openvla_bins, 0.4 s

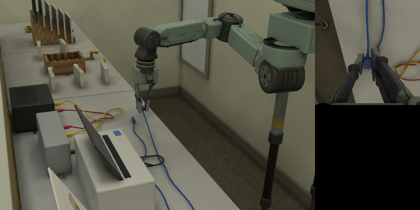R -52 4 1513, -7 92 38, -97 3 -26, 15. Base. Camera 666, 1 -92 -39

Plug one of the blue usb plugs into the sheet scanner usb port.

136 121 90 129 90 110 0 128 128 128
